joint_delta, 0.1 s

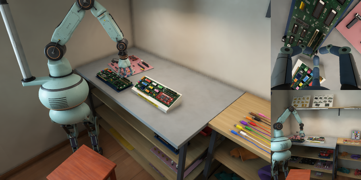R joints 87 36 116 16 29 -46, -2 -443 67, 0 0 -100, 57 -82 0, 20, tips 0 -18 133, 15 9 133, -15 10 133. Torso joints 281. Base. Camera -1304 -469 805, 83 -2 -55, -7 -100 -6

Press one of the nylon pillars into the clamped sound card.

R476503478493516603499t500500500i500500500m500499500 B500500500
